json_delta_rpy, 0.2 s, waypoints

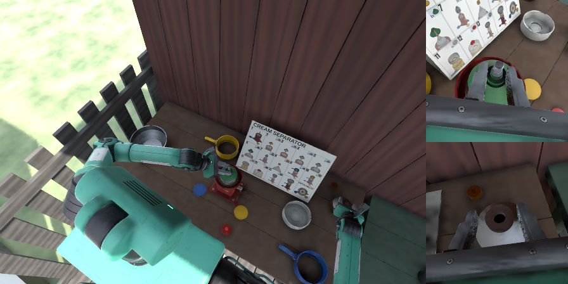R 684 -542 95, 81 0 -58, -1 -100 -1, 54. L 500 9 223, 43 -70 -57, -85 -52 -1, 25. Base. Camera 66 -189 1227, 45 28 -85, 51 -86 -2

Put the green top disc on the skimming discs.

{"right": {"position": {"x": 0.9, "y": 0.0, "z": -1.7}, "rotation": {"roll": -0.1, "pitch": 0.0, "yaw": 0.0}}, "left": {"position": {"x": -0.5, "y": 0.4, "z": -0.9}, "rotation": {"roll": 0.0, "pitch": 0.1, "yaw": 0.0}, "grip": 0.01}, "base": {"forward": 0.0, "left": -0.2, "turn_left": 0.0}}
